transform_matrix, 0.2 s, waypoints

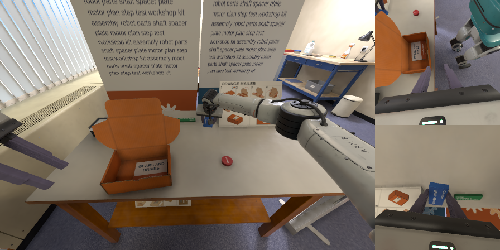R 735 -316 879, 49 -25 -84, 47 88 0, 55. L 419 256 1035, -6 -50 -87, -99 13 0, 44. Base. Head -15 36. Camera 155 -23 1321, 78 -21 -59, -26 -96 0
right matrix: -0.739 0.467 0.485 0.735 0.393 0.884 -0.252 -0.316 -0.547 0.004 -0.837 0.879; gripper: 0.055
left matrix: -0.110 -0.992 -0.065 0.419 -0.858 0.128 -0.498 0.256 0.502 0.001 -0.865 1.035; gripper: 0.044
base: 0.000 0.000 0.000
head: -0.267 0.633

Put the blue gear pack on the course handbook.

right matrix: -0.746 0.451 0.490 0.717 0.380 0.892 -0.244 -0.301 -0.547 0.004 -0.837 0.882; gripper: 0.045
left matrix: -0.111 -0.992 -0.064 0.418 -0.858 0.128 -0.498 0.256 0.502 0.000 -0.865 1.035
